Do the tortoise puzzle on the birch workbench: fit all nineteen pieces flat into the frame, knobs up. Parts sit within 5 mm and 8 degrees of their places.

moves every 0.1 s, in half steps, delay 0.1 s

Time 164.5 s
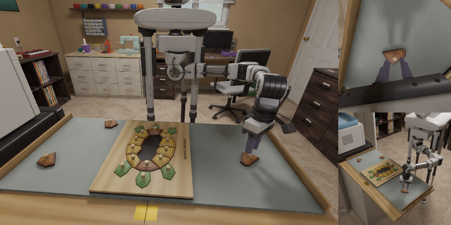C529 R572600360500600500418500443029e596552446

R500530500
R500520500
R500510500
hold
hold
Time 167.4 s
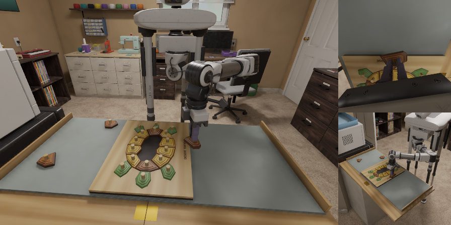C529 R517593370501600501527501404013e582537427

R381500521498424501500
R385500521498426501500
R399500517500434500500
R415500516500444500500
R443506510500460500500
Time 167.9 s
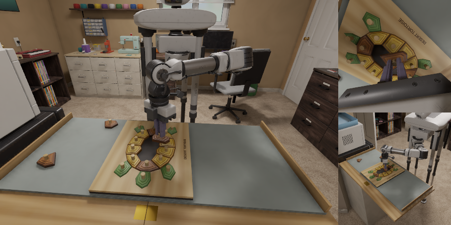C529 R489593375502600501578499438013e567529414

R464512506498476501500
R482524502
R494534502
R500532500
R502522499
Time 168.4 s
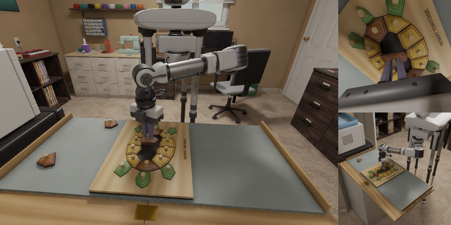C529 R482598376501600501587499450013e563530411

R500510500
R500504500
hold
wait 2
R502502499500498500500
R502504499
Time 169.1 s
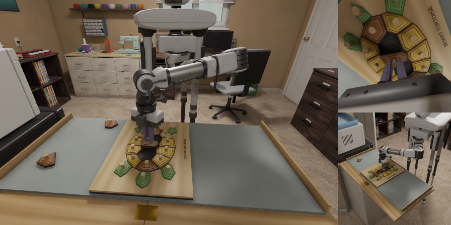C529 R482600376501600501587499450013e564531411

R502506499
R500508500
R500510500
R500510500
R500508500
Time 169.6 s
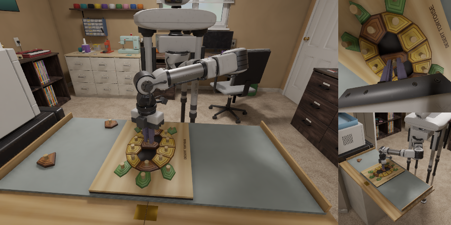C529 R482602376501600501587499451013e564532411

R500508500
R500506500
R500506500500500500516
hold
hold
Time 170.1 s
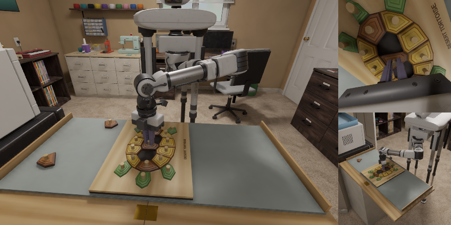C529 R482604376501600501587499451013e564533411

hold
hold
hold
hold
hold
R500488500
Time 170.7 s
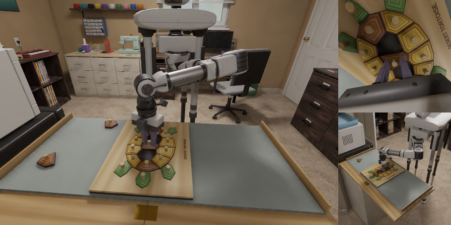C529 R482604376501600501587499451029e564533410

R498476501
R495460503
R488454510502496499500
R472462523500490500500e485484495
R455478538500484500500e477506482
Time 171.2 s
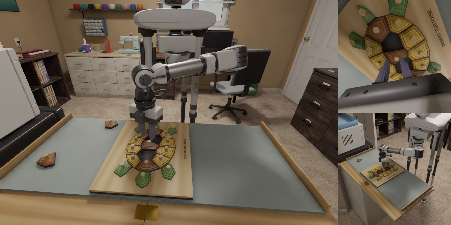C529 R479595378502600501589499454029e562528411

R435492555500478500500e465516470
R419498566500474500500e448504467
R408500575500470500500e434488466
R406500579500468500500e425506460
R406500579500468500500e418512460
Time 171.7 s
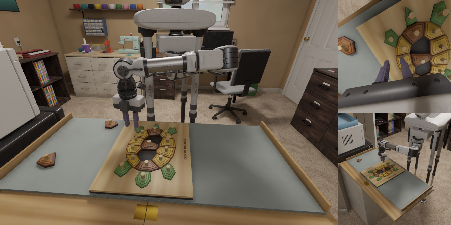C529 R459594395502600501597498476029e548530403

R404502577501468502500
R406500576499470503500
R412502575501470502500e405500477
R425510562500474500500e416522475
R442518546500480500500e432524482
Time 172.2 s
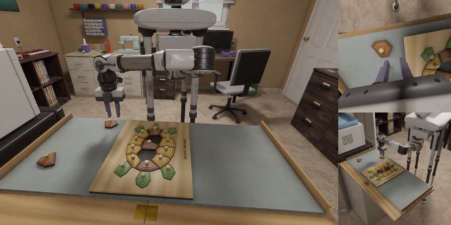C529 R437595414502600501600498502029e524531395

R464516530500488500500
R480512517501492502500
hold
hold
R500500500
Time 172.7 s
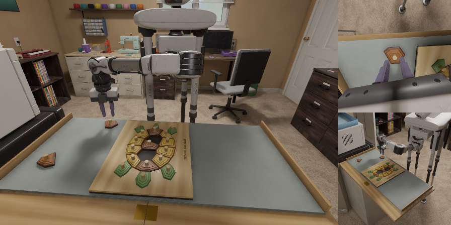C529 R431598418501600501600499508029e518532394

hold
R500502500
R500510500
R501520502
R501528502
R502532499
R500530500
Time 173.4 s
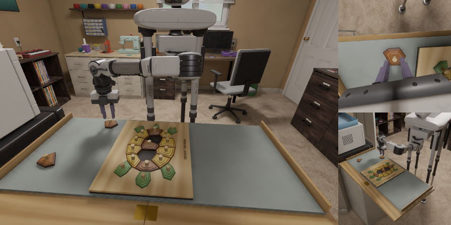C529 R432602418501600501600499508029e518534394

R500522500
R500510500
hold
hold
R500500500499500498471
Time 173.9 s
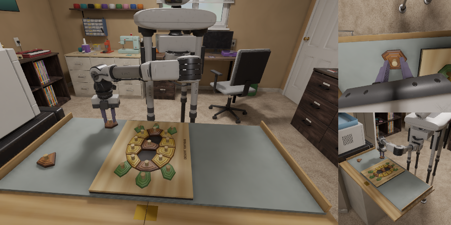C529 R432606418501600501600499508029e518536393

hold
hold
hold
hold
hold
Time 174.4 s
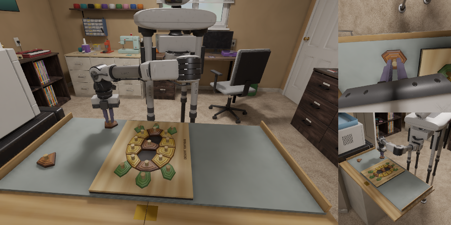C529 R432606418502600501600498508013e517535393

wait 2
R500490500
R502476499500502500500
R504456495500506500500
R511442488501512502500
R525446472501528502500
R544460453500548500500
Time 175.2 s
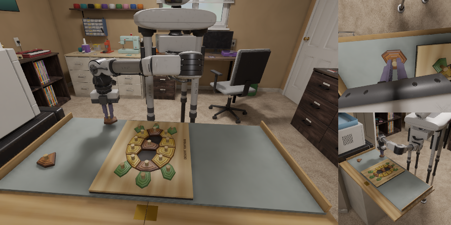C529 R433596416501600501600499502013e522532395

R561480433500570500500
R574492415500586500500
R585500406500594500500e589550510
R588500404499598498500
R588502404497600499500
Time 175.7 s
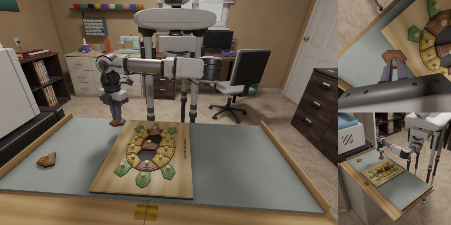C529 R451592397500600501579500438013e543541397

R587500402497602499500
R587500402500602500500
R585500406500598500500
R575500417499588498500
R561500433497574499500e528488518
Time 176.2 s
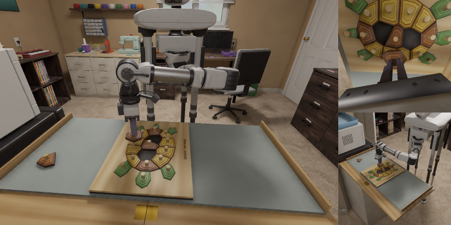C529 R472592372500600501503501400013e557548402

R543504452499552498500e519478514
R528512470500532500500
R512526485500516500500
R504534495
R500532500
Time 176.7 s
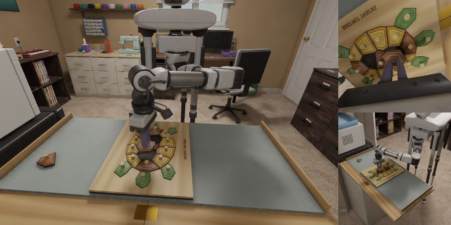C529 R481596363500600500470500405013e560548404

R498522501
R498512501
hold
hold
hold
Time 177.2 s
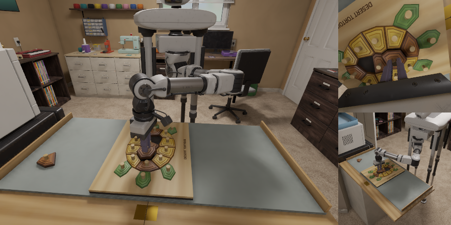C529 R480600363500600500470500405013e560549404

R500502500
R500506500
R500510500
R500512500
R500512500
R500510500
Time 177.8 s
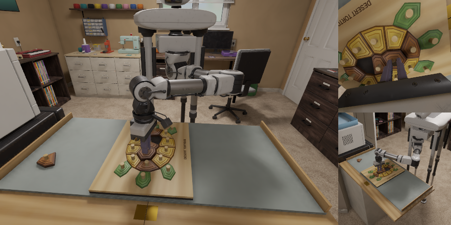C529 R480603363500600500470500405013e561551404

R500506500
R500504500
R500504500500500500516
hold
hold
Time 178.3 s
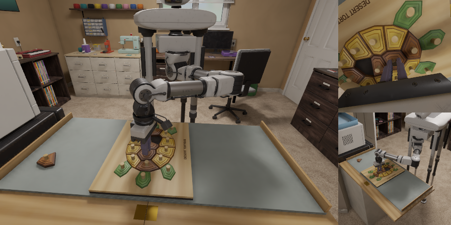C529 R480604363500600500470500405013e561551404

hold
hold
hold
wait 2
R500490500
R499476498
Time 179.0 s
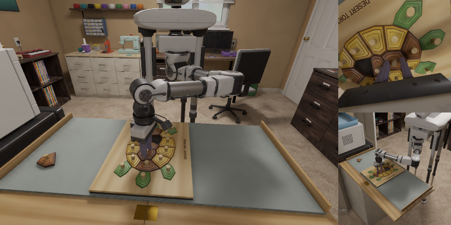C529 R480603363500600500470500405029e561551404

R493460500500498500500
R483454499500494500500
R461464499500488500500
R434478497500480500500
R402492496500472500500
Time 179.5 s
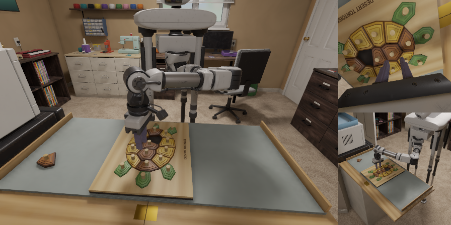C529 R473594363500600500478500403029e554546401

R381498492500464500500
R370500493500460500500
R365500493500458500500
R364500494500458500500e373500476
R363500492498458501500e367500485
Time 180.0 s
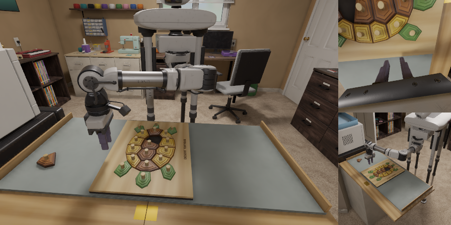C529 R440594361501600501512501401029e524543392

R364500491498458501500e364504494
R364500491498460501500e359500506
R368502494500460500500e358500519
R373504493500462500500e358506531
R394510494498466501500
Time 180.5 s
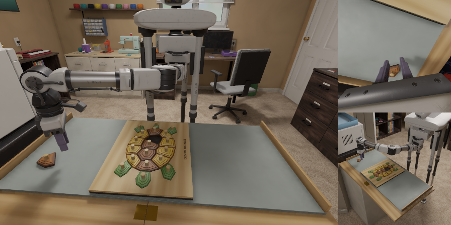C529 R406594359501600501546500411029e488544395

R416518494498474501500
R447520495498484501500
R472514497499492498500
R491506496497496499500
hold
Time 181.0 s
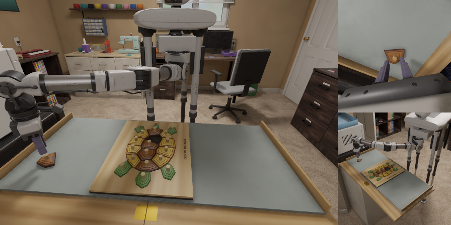C529 R393598358502600500558499419029e471546401

hold
hold
hold
R500510500
R502520499
R502532499
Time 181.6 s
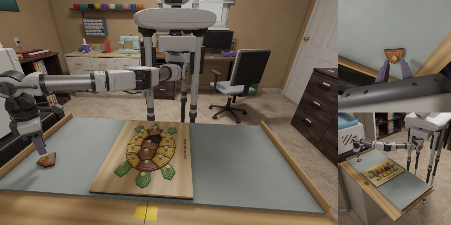C529 R393599358501600500558499419029e472547401

R499534498
R499530498
R500520500
R502510499
hold
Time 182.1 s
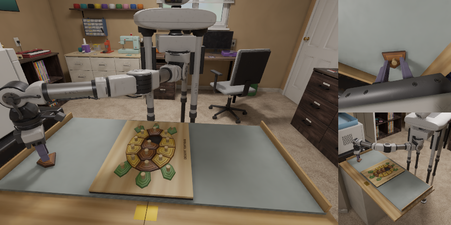C529 R393606358501600500558499419029e473550400

hold
R500500500501500502471
hold
hold
hold
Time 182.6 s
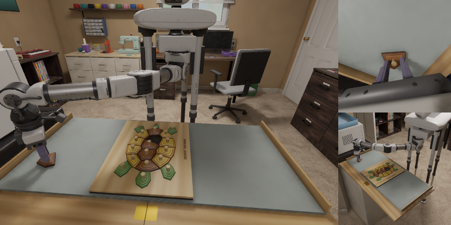C529 R393606358501600500558500419029e473550400

hold
hold
hold
hold
R500490500
R501476502
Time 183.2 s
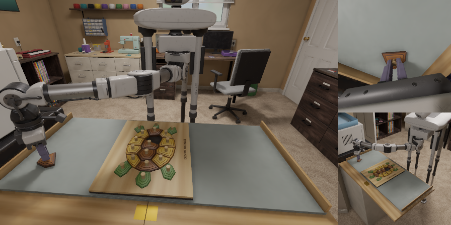C529 R393605358501600500558500419012e473550400

R505454504500504500500
R515442505500512500500
R535444511502528499500
R558460517502546499500
R584478525500568500500
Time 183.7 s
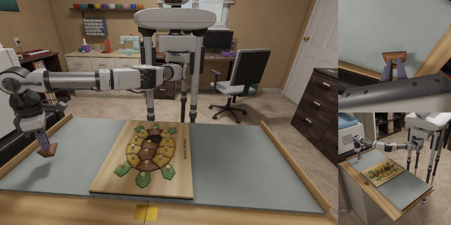C529 R400593360501600500542500409012e482544397

R604492529500584500500
R616498533502592499500
R620500535502596499500
R621502537502598499500
R623502538502598499500
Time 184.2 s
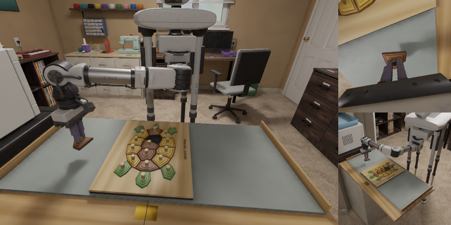C529 R429592369500600500464500407012e515543392

R623500538502598499500
R622500536502598499500
R622502536502598499500e617526528
R622502536502596499500e615510539
R621500537502596499500e615496550
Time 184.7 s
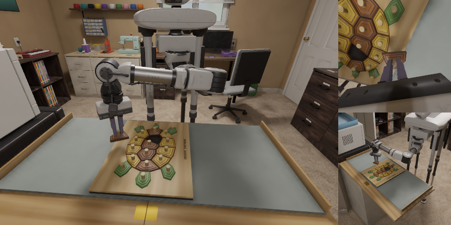C529 R460592378500600500406500466012e547547398

R617500535502594499500e609500556
R605500531502584499500e591510554
R587502525502570499500e578490555
R561506518502550499500e554482544
R538512511502532499500
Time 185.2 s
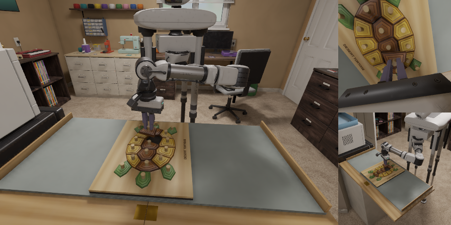C529 R484593385500600501405500532012e569545411

R518526505500516500500
R506536501
R500532500
R500522500
hold
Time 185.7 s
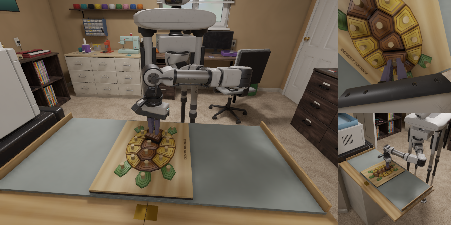C529 R486599386500600501408500539012e572549413

R500504500
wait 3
R500502500
R500506500
R500510500
R499512498
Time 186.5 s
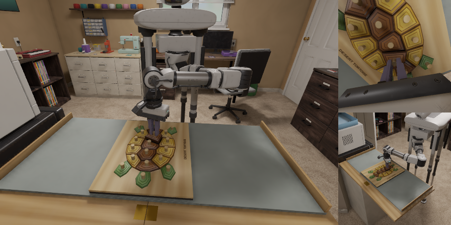C529 R486601386500600501408500539012e572549413

R499512498
R500510500
R500508500
R502506499
R502504499500500500517
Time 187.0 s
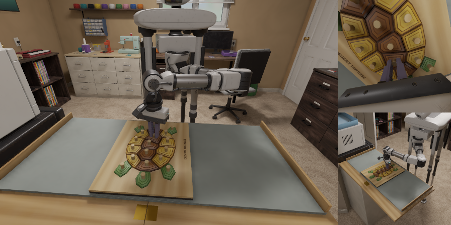C529 R486603386500600501408500539012e572551413

hold
hold
hold
hold
hold
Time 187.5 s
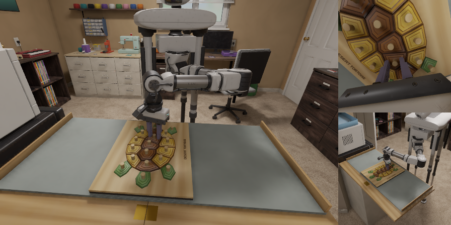C529 R486604386500600501408500538029e572551413

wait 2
R498488501
R499472503
R500446504
R504424510500500500540
R506406525500500500540
